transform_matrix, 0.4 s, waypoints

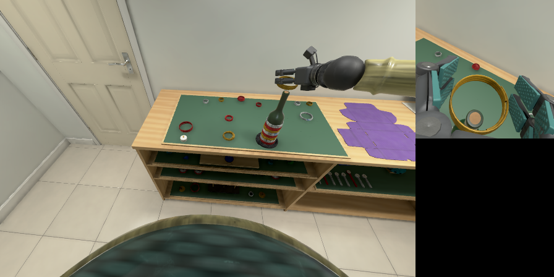R 770 -267 379, 86 23 -46, 26 -97 0, 82. Base. Camera 128 4 688, 67 6 -74, 8 -100 0
matrix: 0.443 0.260 0.858 0.770 0.120 -0.966 0.231 -0.267 0.888 0.000 -0.459 0.379; gripper: 0.082
base: 0.000 0.000 0.000

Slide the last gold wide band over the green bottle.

matrix: 0.438 0.302 0.847 0.757 0.138 -0.953 0.268 -0.275 0.888 0.000 -0.459 0.369
base: 0.000 0.000 -0.001
